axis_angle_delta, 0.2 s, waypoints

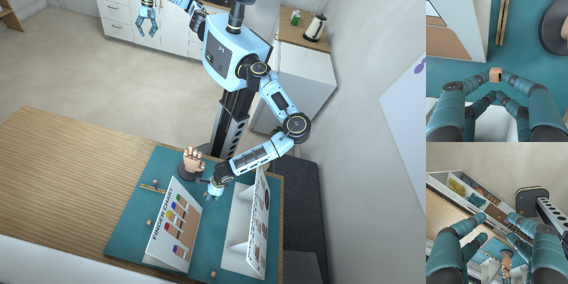R 283 -441 410, 17 13 -98, -98 15 -15, 31, tips 19 -24 131, 19 24 131, -19 23 131, -19 -24 131. L 371 451 122, 9 -7 -99, -61 -79 0, 11, tips 18 12 129, 19 -15 131, -19 -6 131, -19 3 131. Base. Camera 699 725 1051, -43 -44 -79, -83 53 15

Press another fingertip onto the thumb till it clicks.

right position: 0.0 0.0 0.0; rotation: 1.00 0.00 0.00 0.1; gripper: 3.2; thumb: 0.0 -0.1 0.0; index: 0.0 0.0 0.0; middle: 0.0 0.0 0.0; ring: 0.0 0.0 0.0
left position: -3.3 -6.7 3.0; rotation: -0.06 0.05 -1.00 7.8; gripper: 0.0; thumb: 0.0 -2.5 -1.4; index: 0.0 3.9 -2.8; middle: 0.0 3.9 -3.3; ring: 0.0 -3.9 -3.5
base: 0.0 0.0 0.0
